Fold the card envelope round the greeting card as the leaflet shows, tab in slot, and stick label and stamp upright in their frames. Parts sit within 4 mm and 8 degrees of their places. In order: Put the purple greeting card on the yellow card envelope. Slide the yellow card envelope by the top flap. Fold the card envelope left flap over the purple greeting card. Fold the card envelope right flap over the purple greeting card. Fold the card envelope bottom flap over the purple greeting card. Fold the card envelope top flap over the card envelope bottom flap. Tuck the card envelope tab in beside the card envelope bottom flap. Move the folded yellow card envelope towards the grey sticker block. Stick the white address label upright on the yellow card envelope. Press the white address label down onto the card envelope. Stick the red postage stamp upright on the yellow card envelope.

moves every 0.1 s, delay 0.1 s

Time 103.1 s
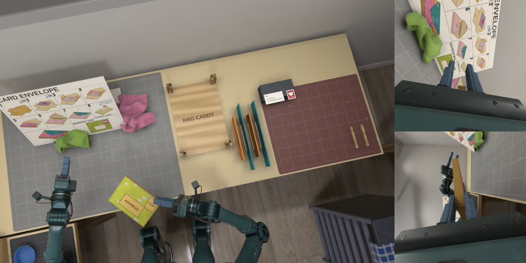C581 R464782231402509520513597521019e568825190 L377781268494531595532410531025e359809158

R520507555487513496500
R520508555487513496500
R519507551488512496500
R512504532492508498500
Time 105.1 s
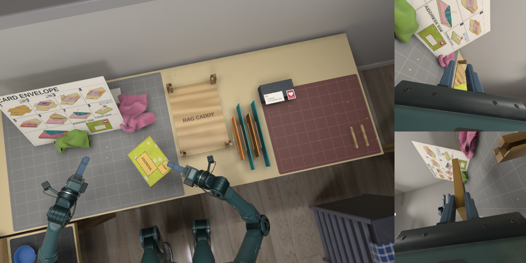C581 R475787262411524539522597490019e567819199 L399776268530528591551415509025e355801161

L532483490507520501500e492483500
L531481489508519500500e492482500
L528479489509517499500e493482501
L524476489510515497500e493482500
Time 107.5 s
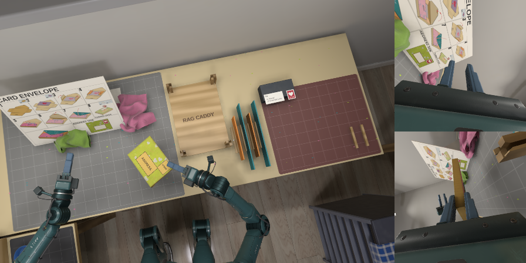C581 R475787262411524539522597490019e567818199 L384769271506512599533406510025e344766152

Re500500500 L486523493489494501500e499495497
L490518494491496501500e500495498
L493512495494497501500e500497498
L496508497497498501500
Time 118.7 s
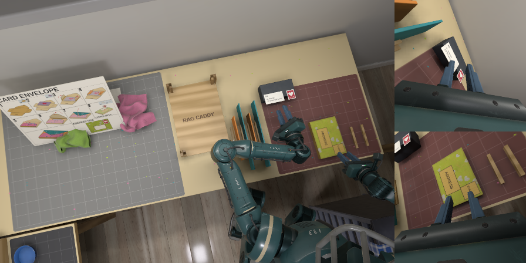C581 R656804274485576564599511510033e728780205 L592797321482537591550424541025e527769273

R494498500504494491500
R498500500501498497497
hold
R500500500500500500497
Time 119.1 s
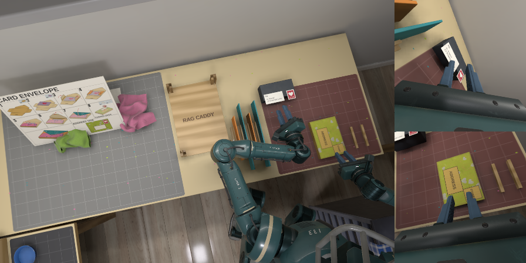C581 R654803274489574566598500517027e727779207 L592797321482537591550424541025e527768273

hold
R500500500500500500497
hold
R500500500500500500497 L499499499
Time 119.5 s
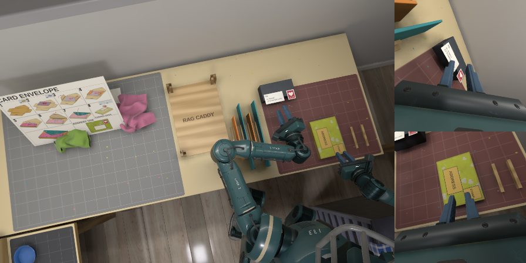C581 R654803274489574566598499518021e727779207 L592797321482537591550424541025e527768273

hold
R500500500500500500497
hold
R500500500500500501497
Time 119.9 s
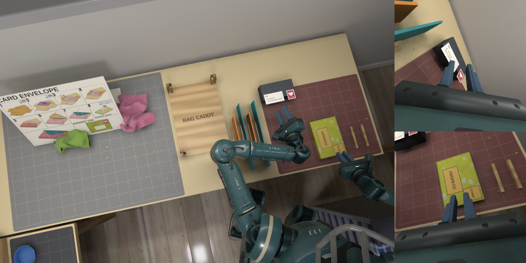C581 R654803274489574566598499518015e727779207 L592796321482537591550424541025e527768272

hold
R500500500500500500497
R500500500
R500500500500500500497
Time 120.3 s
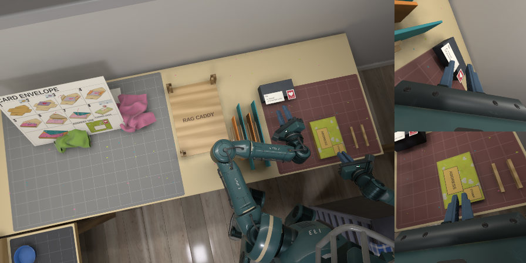C581 R654803274488574566598500518007e727779207 L592796321482537591550424541025e527768272

hold
hold
L504505504502497494500
L507510507505494487500
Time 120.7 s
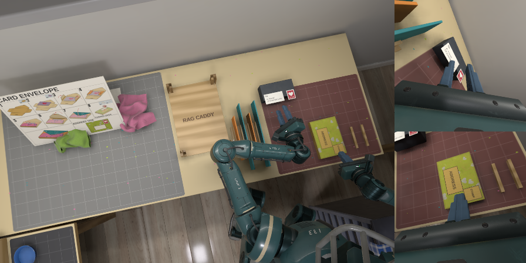C581 R654803274488574566598500518000e727779207 L592796321482537591550424541025e527768272

L509513509506493484500e510513503
L508512509506493484500e512510503
L508512508506493484500
L508512508506493484500
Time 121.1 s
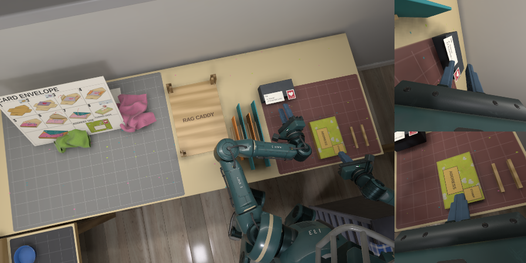C581 R654803274488574566598500518000e727779207 L595801325481534592529412539025e531773274

L508512508506492485500
L508512508506492485500
L506512510506494487500
L504510512505496489500
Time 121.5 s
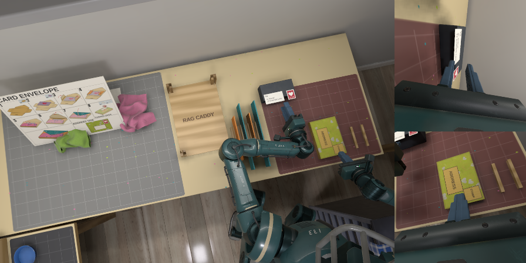C581 R654803274488574566598500518000e727779207 L599806328478531592504405532025e537779274

L501507512
L499505512500499498500
L497503512
L497503511
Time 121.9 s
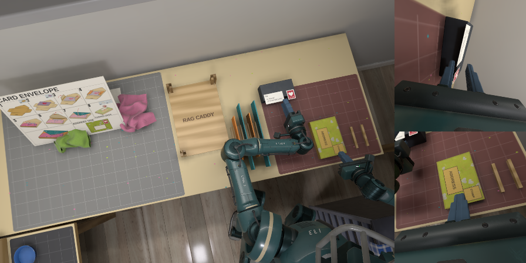C581 R654803274488574566598500518000e727779207 L599810333477529593493404528025e538783274

L497502507
hold
L500500500
L500500500500500500497
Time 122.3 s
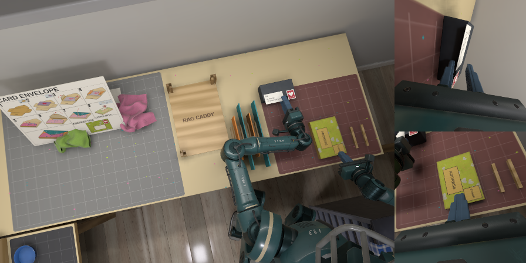C581 R654803274488574566598500518000e727779207 L598810336477530593493404529025e538783274

hold
L500500500500500500497
hold
L500500500500500500497
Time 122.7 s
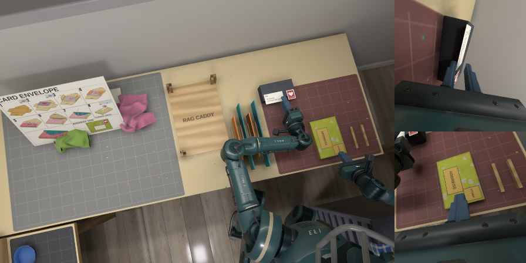C581 R654803274488574566598500518000e727779207 L598810336477530593493404529019e538783274

hold
L500500500500500500497
hold
L500500500500500500497
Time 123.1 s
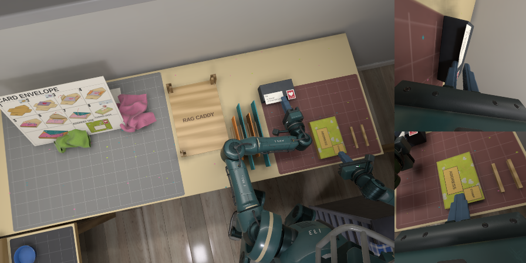C581 R654803274488574566598500518000e727779207 L598810336477530593493404529013e538783274

hold
L500500500500500500497
hold
L500500500500500500497
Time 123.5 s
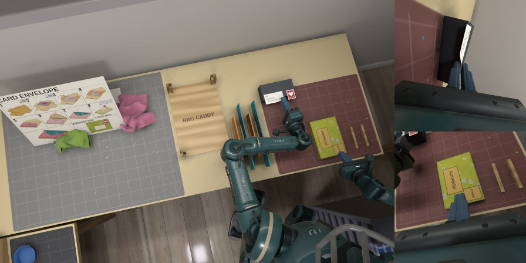C581 R654803274488574566598500518000e727779207 L598810336477530593493404529003e538783274

hold
hold
L500494501
L500490501
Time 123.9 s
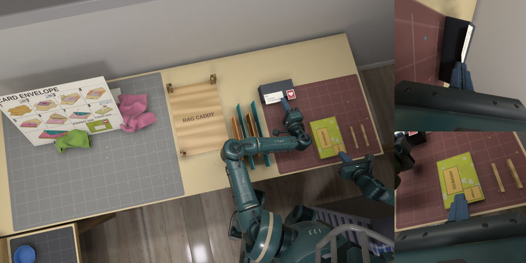C581 R654803274488574566598500518000e727779207 L598811336477530592493405529000e538783274

L500487501
L501487499
hold
hold
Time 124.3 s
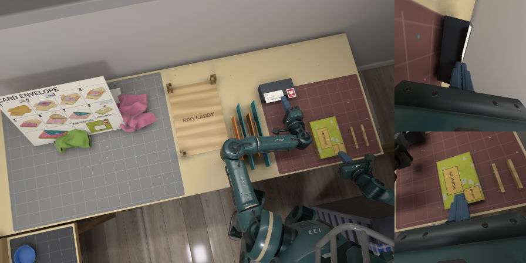C581 R654803274488574566598500518000e727779207 L598809337477531592492405530000e538782274

L501494498
hold
hold
L501498498
L501501498
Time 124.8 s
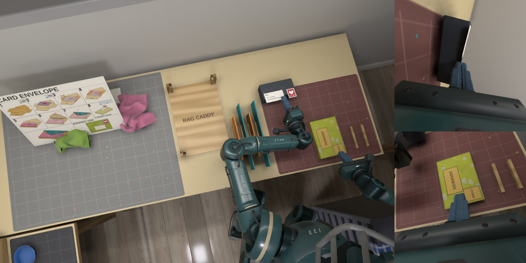C581 R654803274488574566598500518000e727779207 L598808337477531592492405530000e538781274

L501505498
L501506499501500501524
L501505501
hold
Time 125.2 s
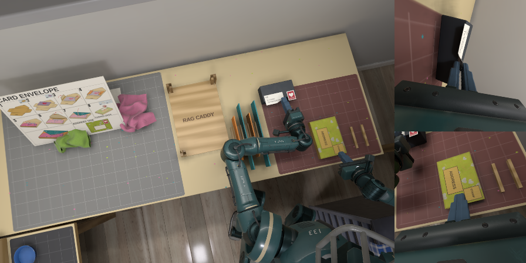C581 R654803274488574566598500518000e727779207 L599810336476529593492404528015e538783274

hold
L500501498
L501499493
L503496487
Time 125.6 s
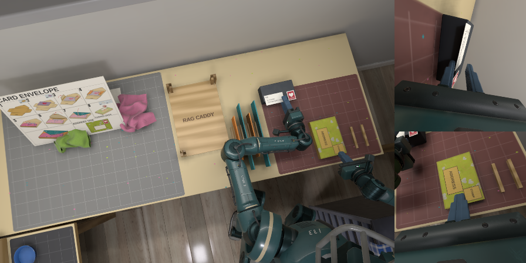C581 R654803274488574566598500518000e727779207 L599810336477529593493404529024e538783274

L504495484e501497501
L504496485e501497501
L502497491e501498501
hold
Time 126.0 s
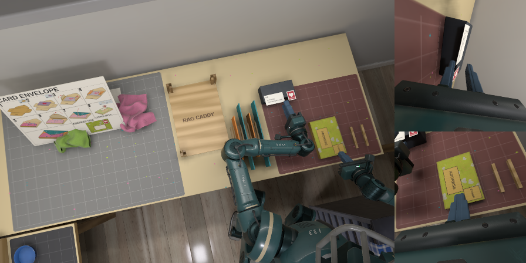C581 R654803274488574566598500518000e727779207 L600809330477530593493404529024e539782274

hold
hold
L499501504
L499503509
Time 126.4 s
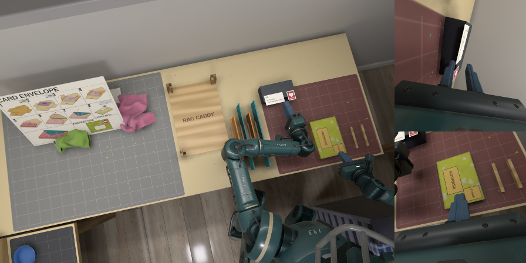C581 R654803274488574566598500518000e727780207 L600808330477530593493404529024e539782274

L498504511
L498504511
L498503511
L498503510
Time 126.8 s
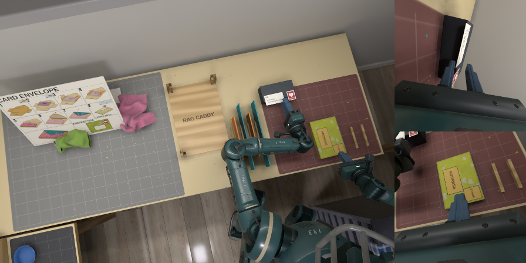C581 R654803274488574566598500518000e727780207 L599810335476530593493404529024e539783274

L499502506
hold
hold
L500500500500500500494
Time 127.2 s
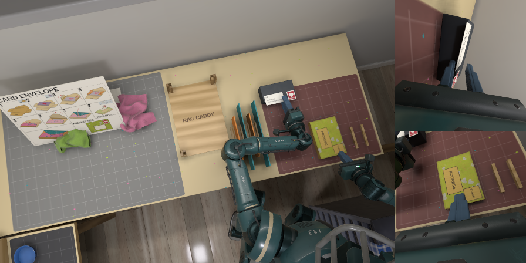C581 R654803274488574566598500518000e727780207 L599811337476530593493404529024e539783274

hold
L500499500500500500494
L500499500500500500494
L500500500500500500495
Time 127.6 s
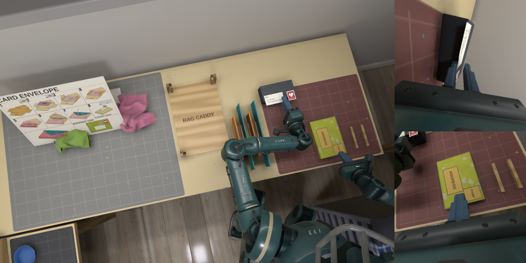C581 R654803274488574566598500518000e727780207 L599810337477530593493404529012e539783274

L500500500500500500496
L500500500500500500497
L500500500501500500497
L500500500501500499500
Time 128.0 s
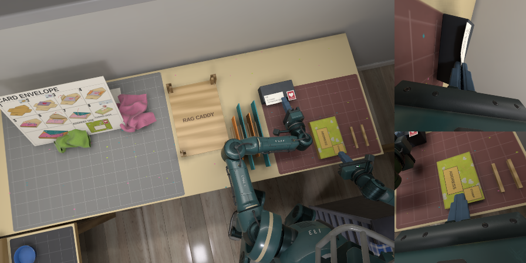C581 R654803274488574566598500518000e727780207 L599810337477530593493404529000e539783274

L500499500501498493500
L500496500501495486500
L500496500502494482500
L500496500502494483500
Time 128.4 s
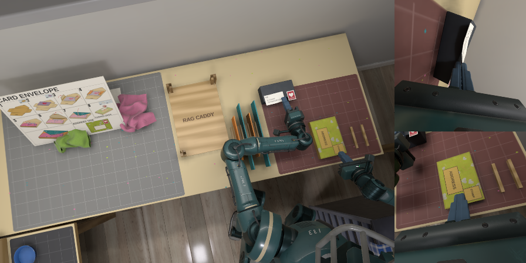C581 R654803274488574566598500518000e727780207 L599809337477531592479406526000e538784274

L500495500502496488500
L500495500501498494500
L500496500500501504500e501493502
L500496500499504513500
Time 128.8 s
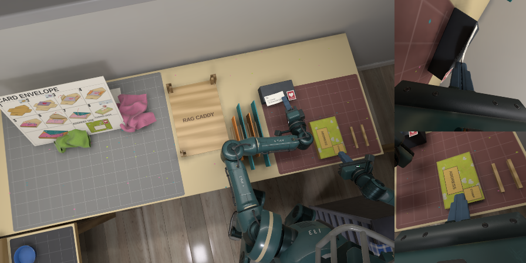C581 R654803274488574566598500518000e727780207 L599808337477532592464409523000e538785273

L501497500498506518500
L500498500497506517500
L500498500498503511500
hold
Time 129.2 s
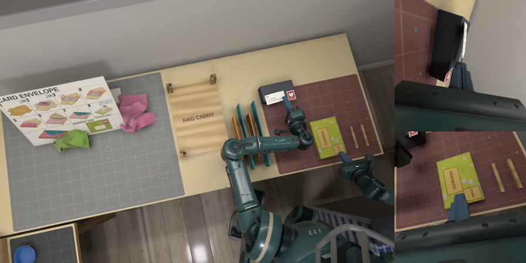C581 R654803274488574566598500518000e727780207 L599806337477530593488405528000e538781274

hold
hold
L503492490498501500500
L507484480496503501500
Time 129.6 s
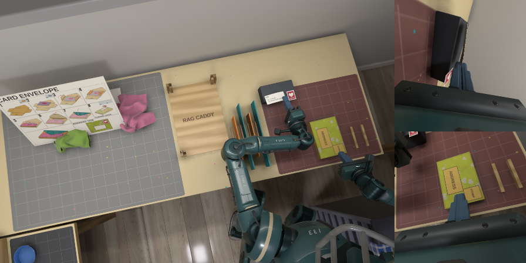C581 R654803274488574566598500518000e727780207 L599806336476530592490405528000e538781275

L511484476496508502500
L514491477496513503500
L515497479496516503500
L517499482498517502500
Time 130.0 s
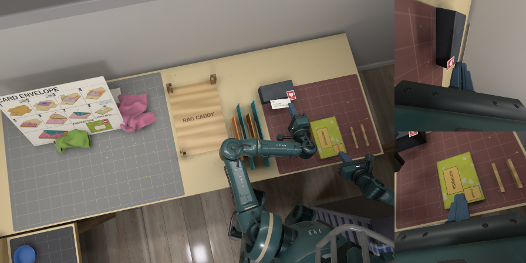C581 R654803274488574566598500518000e727780207 L604801326489535593498406535000e536778274

L517501483498518502500
L517502483498518502500e485495496
L516502483498518502500e486493496
L517502483498519502500
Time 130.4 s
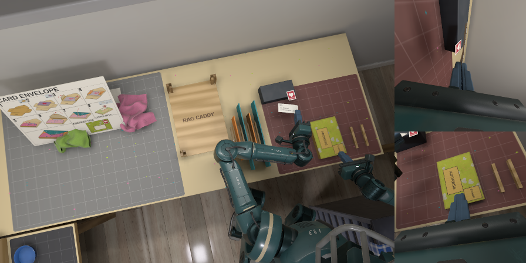C581 R654803274488574566598500518000e727779207 L612801318515538591512408536000e529776273

L516502482498519502500
L516502482498518502500
L516502482498518502500
L516502482498518502500
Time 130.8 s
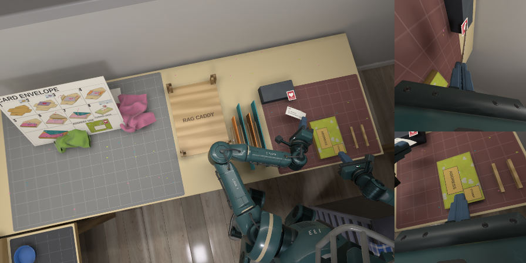C581 R654803274488574566598500518000e727780207 L618802311535541584523409535000e525775271

L516502481498518502500
L516502481498519502500
L516502481498519502500
L515502480498518502500
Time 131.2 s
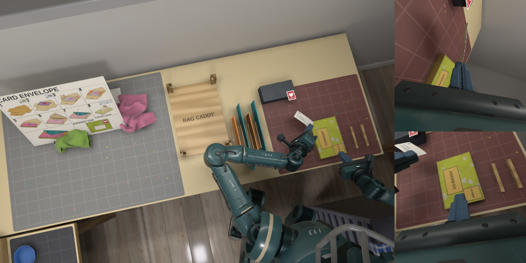C581 R654803274488574566598500518000e727780207 L625803303555544571534411529000e521773269

L515501480498518502500e495491498
L515501480498518502500e496489499
L514502481498518502500e498490499
L514503480498519502500e499489500
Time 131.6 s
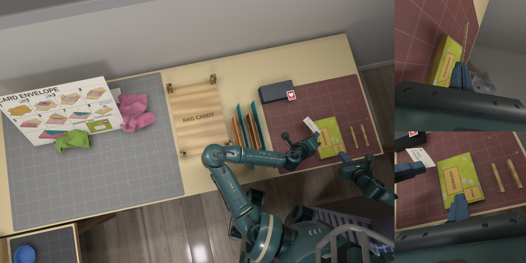C581 R654803274488574566598500518000e727779207 L632803294570548553544413521000e519770268

L514503479498519502500
L514502479498518502500
L514501480498518502500
L512502481498517502500
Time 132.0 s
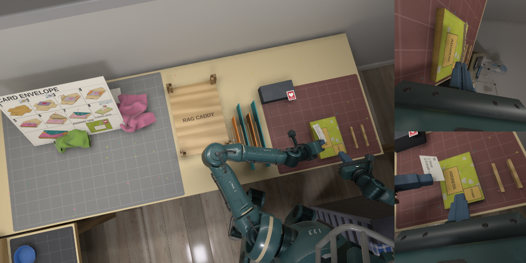C581 R654803274488574566598500518000e727780207 L638804286580551531551414510000e519765269

L508501488499511501500
hold
hold
hold
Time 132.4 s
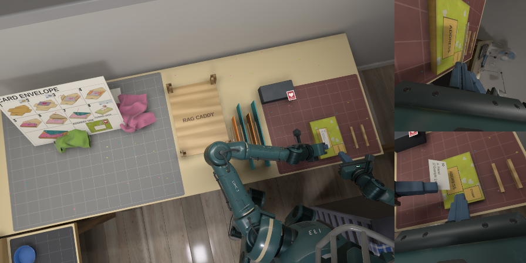C581 R654803274488574566598500518000e727779207 L640805281583553520553415504000e522760270

L506508502
L513515504
L514519505
L511517504500499500500
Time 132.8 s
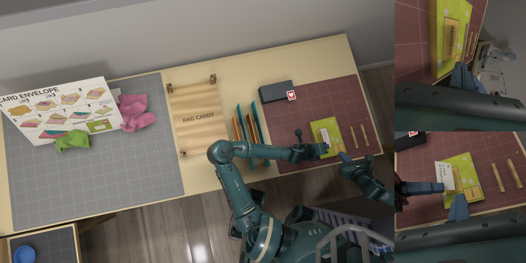C581 R654803274488574566598500518000e727780207 L644810283583553520553415505000e526764272

L506515502
L502512500
L500507500
hold
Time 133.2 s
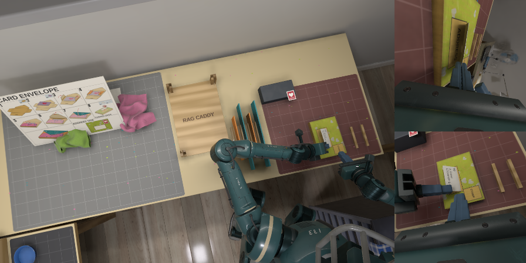C581 R654803274488574566598500518000e727780207 L646815283582553520553415505000e528769273

hold
hold
R500509514500498500500 L502500500500498500500
R500518527500496500500 L504500500500496500500
R499523530499496500500
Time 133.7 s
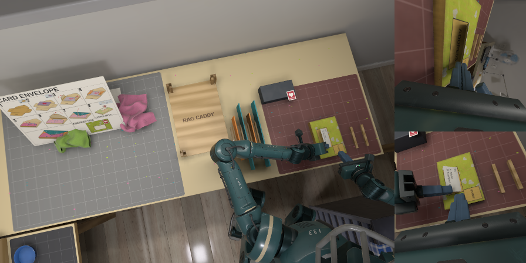C581 R654804276488574566598500519000e727780207 L646815283582553521553415506000e528769273

R498522525500497500500 L501500500
R497520517501498500500e495507504
R498518509
R499514504
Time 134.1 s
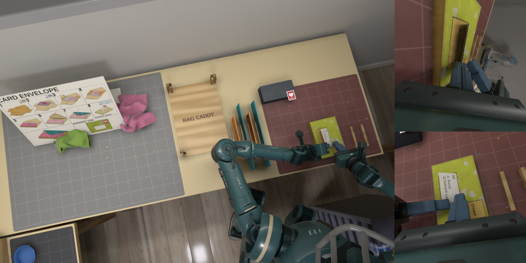C581 R653814287485574565597500523000e724784210 L647815283582553523553415507000e529771273

R499511501
R500507500 L500500500
hold
hold
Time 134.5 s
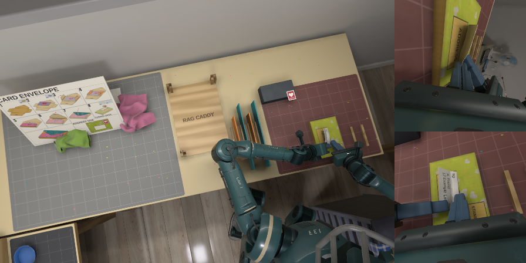C581 R653817288484573566597500523000e723786209 L647815284582553524553415507000e529771273

R501507499
R501509500 L500499500500500500512
hold
hold
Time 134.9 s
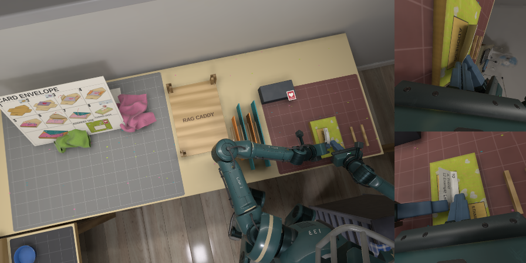C581 R653818288484573566597500524000e723786209 L647815283582553524553415507009e529771273

hold
hold
hold
hold
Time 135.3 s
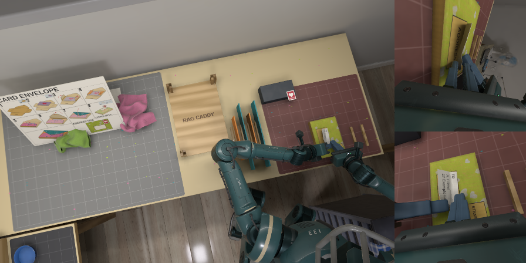C581 R653818288484573566597500524000e723786209 L647815283582553524553415507012e529771273

L497499500
L493496499
L491495498
L491495498500500500512
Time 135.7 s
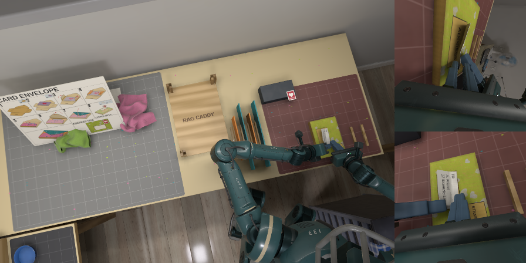C581 R653818288484573566597500524000e723786209 L645813283582553524553415507012e526769272

L491491498
L489485498
L488475498
L488470498
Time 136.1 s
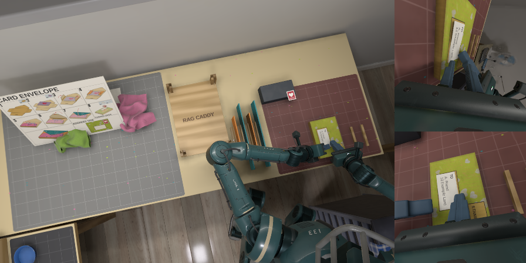C581 R653818288484573566597500524000e723786209 L641809282582553524553415507024e523767271

L493479499
L498493500
hold
hold
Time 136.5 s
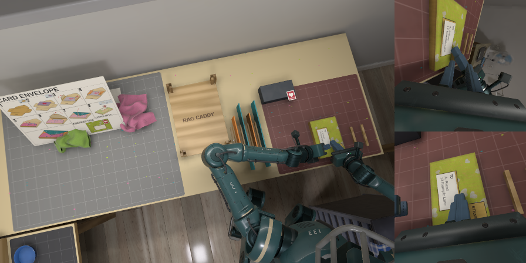C581 R653818288484573566597500524000e723786209 L638801281582553524553415507024e519760269

hold
hold
L501501502
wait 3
R501504500498500499507 L496500510502493503500
